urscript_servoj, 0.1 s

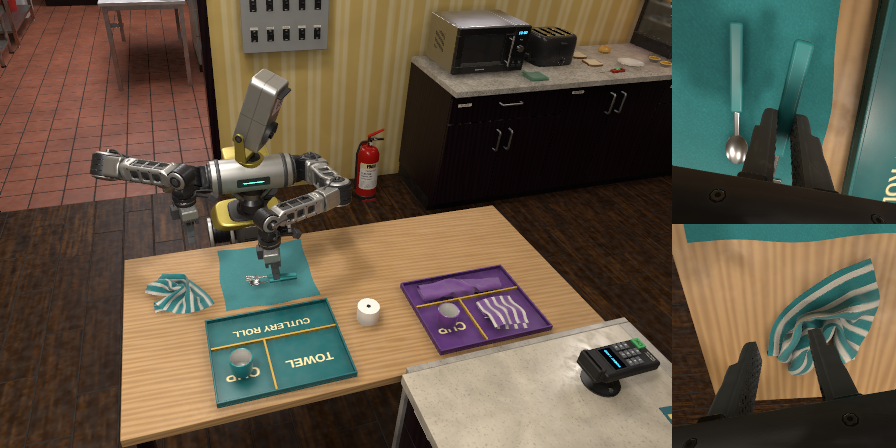R joints 147 55 -120 115 -55 96 -46, 345 -240 182, 0 -1 -100, 99 16 0, 40. L joints 103 7 -93 75 99 -98 -32, 469 3 77, 2 11 -99, 99 -17 0, 13. Torso joints 288. Base. Camera 1707 -229 1178, -77 26 -58, 29 95 4
servoj([2.5649, 0.9625, -2.0891, 1.9996, -0.9645, 1.6736, -0.8097]) # right
rq_move(163) # right
servoj([1.7986, 0.1243, -1.6170, 1.3167, 1.7329, -1.7063, -0.5562]) # left
rq_move(225) # left
set_torso([0.288])
set_base([0.000, 0.000, 0.0000])

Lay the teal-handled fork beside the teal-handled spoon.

servoj([1.7824, 0.0952, -1.6495, 1.3468, 1.7504, -1.6611, -0.4061]) # left
rq_move(235) # left
set_base([0.000, 0.000, -0.0001])
